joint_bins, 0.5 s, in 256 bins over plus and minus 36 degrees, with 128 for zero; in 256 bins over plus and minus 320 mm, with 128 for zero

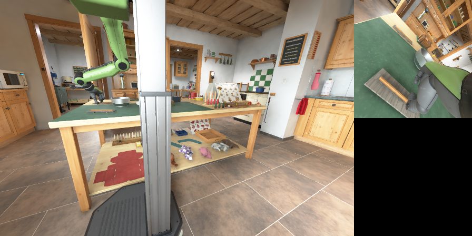R joints -13 38 83 -93 99, 239 -526 827, -26 -2 -96, -22 -97 8, 14, tips 17 27 106, 17 67 107, 6 43 75, -10 40 66. Torso joints 847. Base. Camera -57 546 988, -29 -92 -27, -95 30 2

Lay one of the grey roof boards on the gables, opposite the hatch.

130 123 120 136 127 36 128 128 128 128 128 128 128 128 128 128 128 128 128 128 128 128
